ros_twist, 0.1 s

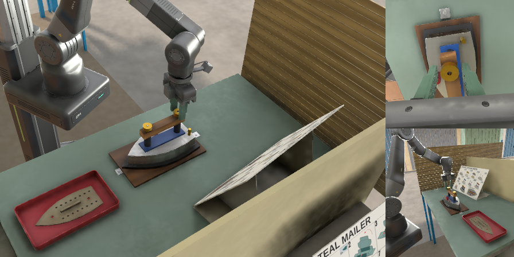R 552 -36 147, 0 0 -100, 88 -47 -1, 37. Base. Camera 1009 -903 1036, -30 65 -70, 87 48 7

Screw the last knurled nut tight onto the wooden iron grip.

twist: {linear: {x: 0.000, y: 0.000, z: 0.000}, angular: {x: 0.00, y: -0.03, z: 2.10}}
gripper: {position: 0.037}
cmd_vel: {linear: {x: 0.000, y: 0.000}, angular: {z: 0.00}}
